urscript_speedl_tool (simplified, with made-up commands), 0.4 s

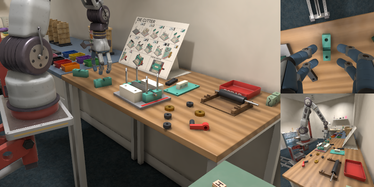R -183 376 1214, -1 100 1, -53 -1 85, 42, tips 19 -29 147, 18 29 147, -18 30 146, -18 -30 146. Base. Camera 1279, 0 38 92, 100 0 0

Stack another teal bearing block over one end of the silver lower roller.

speedl(in_tool([-0.006, -0.001, 0.104, 0.00, 0.00, 0.02]), a=5)
rq_move(217)
set_thumb([0.000, 0.014, -0.005])
set_index([0.000, -0.020, -0.006])
set_middle([0.000, -0.018, -0.004])
set_ring([0.000, 0.018, -0.004])
set_base([0.000, 0.000, 0.000])
